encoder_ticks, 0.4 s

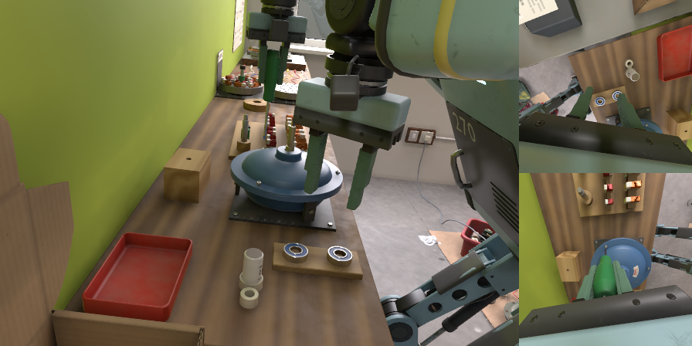R joints 155 28 -114 100 -60 80 142, 491 -125 232, 0 1 -100, -98 -18 0, 27. L joints 150 61 -109 127 -74 88 123, 400 268 183, 1 0 -100, 87 -50 2, 45. Torso joints 375. Base. Camera 484 689 387, 1 -91 -42, -99 -5 9
3812,2368,752,3181,1366,2962,3663,27,3758,2745,808,3495,1206,3044,3449,45,375,0,0,2048

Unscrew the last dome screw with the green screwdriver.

3785,2373,744,3202,1338,2936,3643,0,3758,2745,808,3495,1206,3044,3449,45,375,0,0,2048
